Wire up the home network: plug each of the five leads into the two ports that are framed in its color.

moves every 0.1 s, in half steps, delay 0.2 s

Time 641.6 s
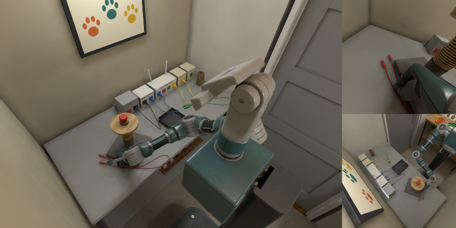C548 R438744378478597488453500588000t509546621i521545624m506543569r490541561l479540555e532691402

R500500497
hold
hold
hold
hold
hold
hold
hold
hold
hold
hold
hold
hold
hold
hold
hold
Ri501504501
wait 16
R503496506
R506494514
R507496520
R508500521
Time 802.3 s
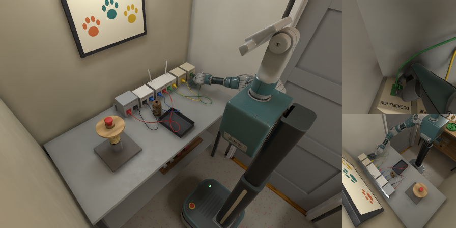C548 R556736570487504599491599495002t511535625i516559626m506545563r490543555l478542550e621683476

R507496490499494501500t502495500i499506499m500500502r500499502l500499501
R513496485496488502500t502496500m500499507r500498506l501498505
R518496484496486502500t503497500i500503500m500499505r500499505l501498504
R516498485496488502500m500497505r500499507l501499506
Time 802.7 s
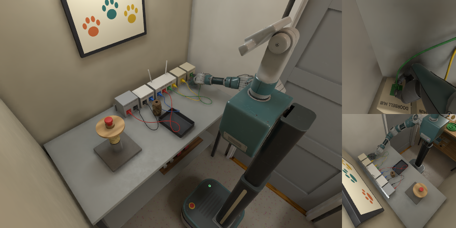C548 R556736570487504599490599495005t511533624i516561626m506545563r490543555l478542550e623683476

R509498490497492500500i500499500m500498504
Rt501500500r500499504l500499504
Rr500500502l500500502
Rm500501502
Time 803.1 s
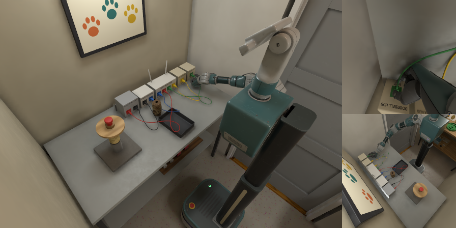C548 R559736567477507597490599490009t514529624i515565626m506542570r490541564l479540557e630680476

Rr500500501
hold
Rt500503500i500497500m500501502
Rt500505500i500495500
Rt500505500
Rt500505500i501495500
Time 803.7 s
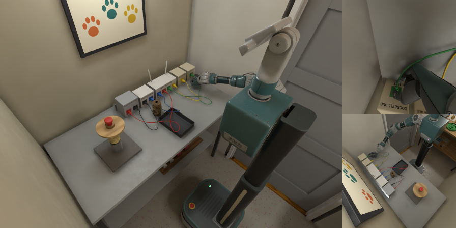C548 R559736567477507597490599490009t515530624i515564625m507543573r490540566l478539559e630680476

Rt500504500i501495500
Rt500504500i501495500
Rt500505500i500495500
Rt500505500i500500499
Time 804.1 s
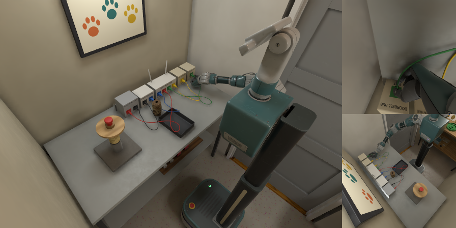C548 R559736567477507597490599490000t515536624i516558626m507543574r490540566l478539559e630680476

Rt500505498i501494498
R499498499t501514495i502485495m500500497r500500498l501500498
Rt502520491i504477491r500500497
Rt502522491i504476490m500500497l501500497
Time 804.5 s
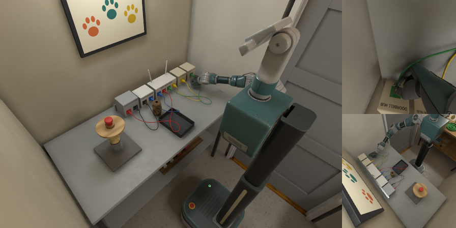C548 R559736567477507597490599490000t515539625i516557626m507543574r490540566l478539559e630680476

Rm500500497r500500497
Ri504477490m500500497r500500497l501500498
Rm500500497l500500498
Rm500500497r500500497l500500498
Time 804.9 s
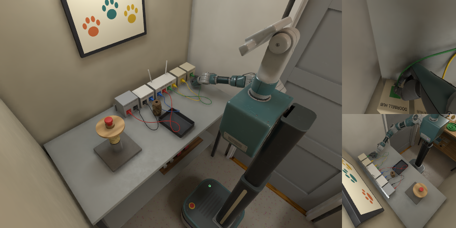C548 R559736567477507597490599490000t515539624i518554626m507543571r490540563l479540556e630680476

hold
Rm500500497r500501497l500501498
R499498499
R497498500m500500497r500501498l500501498
R493496502
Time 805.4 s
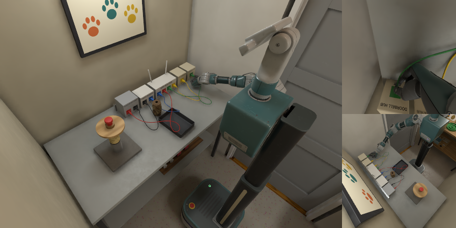C548 R559736567477507597490599490000t515539625i517554626m507543566r490540558l479540553e630680476

R492496503
R489496503m500501499r500501499l500501499
R487496505
R486494506
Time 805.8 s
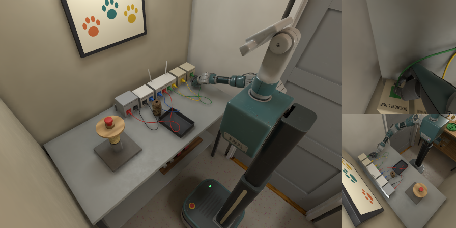C548 R559736567477507597490599490000t515539625i517554626m507544563r490541557l478541552e629680476

R485492508m500501500r499501499
R483492509
R485494508
hold
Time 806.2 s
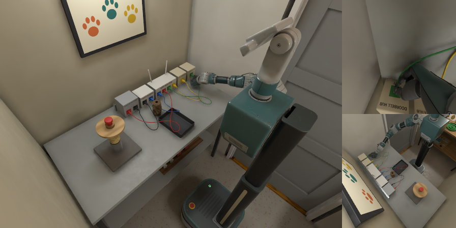C548 R558736568478508597491599490000t515539625i517554626m507545563r490542556l478542551e628680477

R486494506
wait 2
R493496502t502520492i503481491r500501501l500500501
R500496497t501507496i501493496m500499505r500500503
R503496494t500493499i499508499m500498508r501498508l501499504
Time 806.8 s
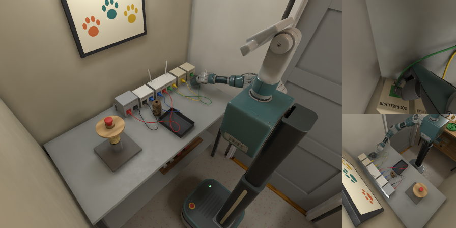C548 R558736568478508597491599490000t515539625i517554626m507545563r489542556l478542551e627680477

R504498493t499488500i498512500m500500506r500499506l501498505
R505498491t499487501i498513500m500500503r500499503
R504494490t499492501m500500502r500500502
R488482478503506500500t500498500i499503500m499500502r500500502l500500502
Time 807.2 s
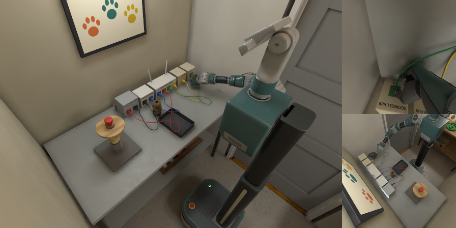C548 R558736567477507597490599490007t515531624i516562625m507544570r490541563l478540555e628680477

R473466464504510498500m499500502r500500502
R475438459504512498500i500499500m500500502r500500502l500500502
R488410462504512498500m500500502
R499394472503508500500r500499501
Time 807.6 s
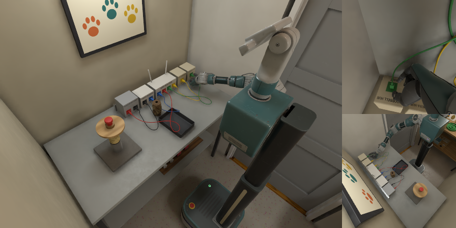C548 R555731562481506598490599492014t515527624i515568625m506544572r490541565l478540558e629680476

R505394477503504500500m500500501
R524410468l501499501
R543434450500502500500t500496500i500503500
R555462439t500490500i500509500
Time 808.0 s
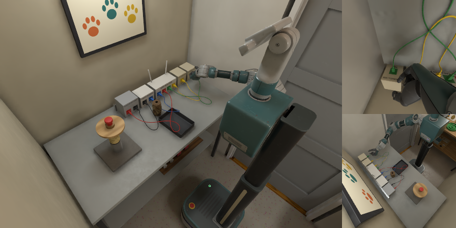C548 R555710557486504599490599495014t515527624i515567625m506544574r490540566l478540559e633675478

R554484441
R535496462
hold
hold
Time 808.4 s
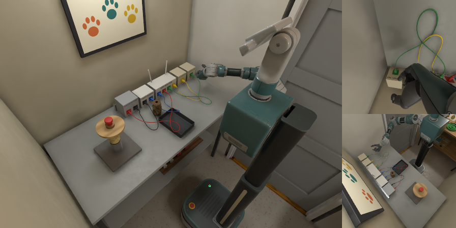C548 R566703545487504599490599495026t515518624i515575625m506544574r490540566l479539560e646667477

hold
hold
hold
hold
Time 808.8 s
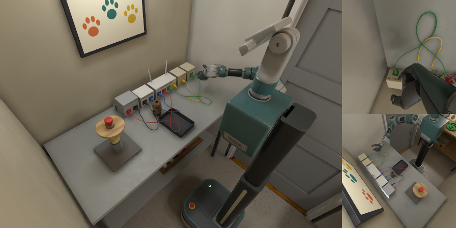C548 R566703545487504599490599495028t515517624i515576625m506544574r490540566l479539560e648666476

hold
hold
hold
hold
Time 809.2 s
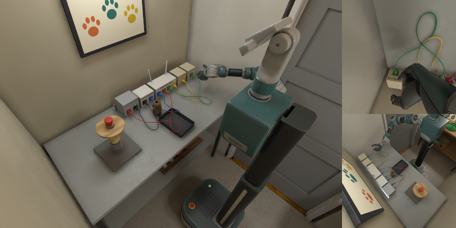C548 R567703545487504599490599495028t515517624i515576625m506544574r490540566l479539560e648666476

hold
hold
hold
hold
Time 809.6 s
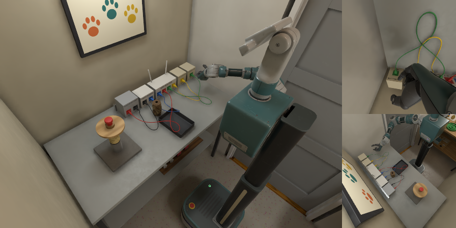C548 R567703545487504599490599495028t515517624i515576625m506544574r490540566l479539560e648666476

done
